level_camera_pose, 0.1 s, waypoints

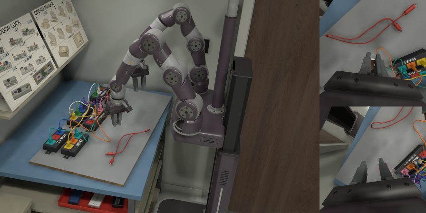R -56 867 1649, 8 99 -13, -84 0 -54, 36. L -156 946 1427, -4 100 7, -85 0 -53, 15. Base. Camera 1074, 3 51 86, 100 -6 0
R486717662508599487416500446036 L461736607496600507415500447015 B500500500

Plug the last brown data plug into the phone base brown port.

R483717655509597478409499458036 L463736609494599515408500460010
